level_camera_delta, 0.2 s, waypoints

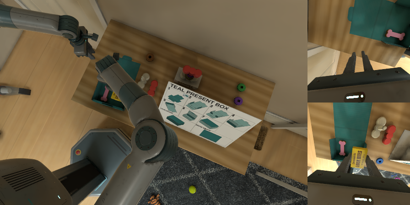R -185 871 189, -4 99 -12, 95 0 -32, 54. L -343 901 394, 0 100 -1, 6 -1 -100, 23. Base. Camera 1009, -1 99 15, 100 1 0

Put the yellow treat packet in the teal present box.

R471541494501499500498 L484497554501539500497 B500500500
